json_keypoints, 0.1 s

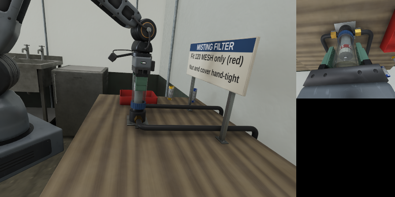R 406 -229 142, 0 1 -100, 74 68 0, 54. Base. Camera -89 -548 264, 84 47 -28, 51 -86 8
{"arm": {"points": [405.8, -230.5, 262.2, 378.4, -254.4, 142.1, 432.7, -204.6, 142.4]}, "base": [0.0, 0.0, 0.000]}

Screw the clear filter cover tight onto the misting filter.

{"arm": {"points": [405.8, -230.4, 258.2, 382.7, -250.5, 138.1, 428.4, -208.4, 138.3]}, "base": [0.2, 0.0, 0.000]}
